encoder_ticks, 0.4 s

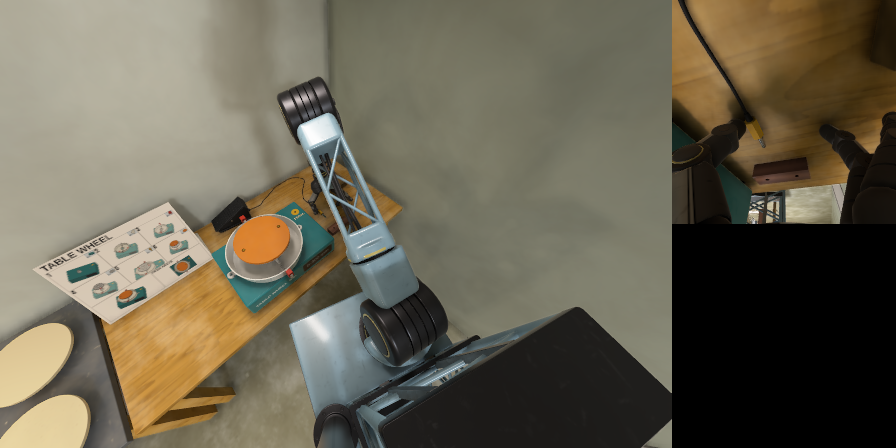R joints -5 57 -16 90 13 50 73, 716 -84 745, -26 -4 -96, 4 -100 3, 101, tips 0 -64 176, 30 124 158, 0 60 178, -30 124 157. Torso joints 485. Camera 7 174 1626, 54 -23 -81, -40 -92 0
1988,2699,1864,3071,2198,2616,2873,101,0,-64,176,30,124,158,0,60,178,-30,124,157,485

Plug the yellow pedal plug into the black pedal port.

1986,2701,1861,3070,2195,2615,2875,98,0,-60,175,30,125,157,0,61,178,-30,124,156,485
